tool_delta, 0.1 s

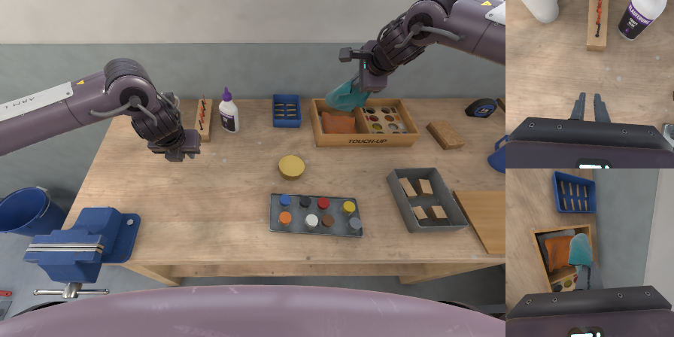R 291 404 564, 0 83 56, 0 -56 83, 3. L -183 504 383, 0 94 33, 100 0 -1, 16. Base. Head 0 56. Camera 609, 0 83 55, 100 0 0

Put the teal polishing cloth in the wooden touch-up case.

R489513522497500500497 L500500500 B500500500
